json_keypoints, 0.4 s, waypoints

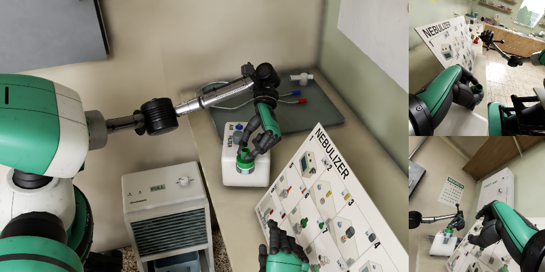R 516 -164 193, 8 96 -26, 31 22 92, 29, tips 15 17 124, 15 77 125, 6 44 74, -10 40 66, -21 39 60. L 537 112 166, -70 -33 -63, -42 91 -2, 5, tips 15 -33 124, 17 -60 125, 7 -45 63, -10 -43 55, -22 -42 51. Base. Camera 363 -643 867, 8 77 -64, 99 -15 -7
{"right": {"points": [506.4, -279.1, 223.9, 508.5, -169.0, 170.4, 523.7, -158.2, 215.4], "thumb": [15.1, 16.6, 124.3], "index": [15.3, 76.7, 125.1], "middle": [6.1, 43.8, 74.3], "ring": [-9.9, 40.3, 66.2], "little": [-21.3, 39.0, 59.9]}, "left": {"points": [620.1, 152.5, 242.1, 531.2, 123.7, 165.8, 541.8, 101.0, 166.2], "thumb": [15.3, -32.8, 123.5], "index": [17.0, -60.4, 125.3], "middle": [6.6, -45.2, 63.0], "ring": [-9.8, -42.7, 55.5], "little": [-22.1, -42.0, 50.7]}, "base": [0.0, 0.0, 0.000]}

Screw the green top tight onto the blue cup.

{"right": {"points": [506.6, -279.2, 224.0, 508.9, -168.9, 171.0, 523.7, -158.4, 215.0], "thumb": [15.3, 17.5, 124.4], "index": [15.3, 76.3, 125.2], "middle": [6.1, 43.8, 74.9], "ring": [-10.0, 40.5, 66.2], "little": [-20.6, 38.9, 59.5]}, "left": {"points": [620.4, 152.0, 243.0, 532.6, 121.4, 166.5, 541.0, 103.2, 166.7], "thumb": [15.1, -31.7, 123.5], "index": [17.2, -61.4, 125.2], "middle": [6.5, -45.3, 63.0], "ring": [-10.0, -42.2, 55.9], "little": [-21.7, -42.0, 50.8]}}
